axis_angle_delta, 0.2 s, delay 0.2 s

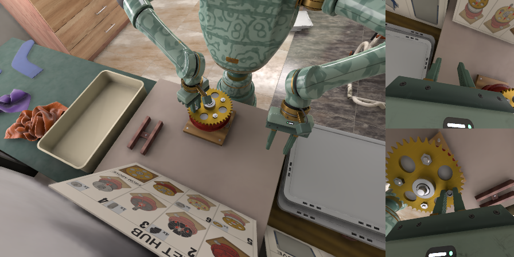R 470 -33 150, 0 0 -100, 95 -32 0, 16. L 535 279 187, 43 4 -90, 8 -100 0, 40. Base. Camera 842 193 755, -41 -28 -87, -43 90 -9

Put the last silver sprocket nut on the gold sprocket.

right position: 0.0 0.0 -0.3; rotation: 0.01 0.00 -1.00 54.1; gripper: 0.0
left position: 0.0 0.0 -0.1; rotation: 0.21 0.91 -0.35 0.1
base: 0.0 0.0 0.0
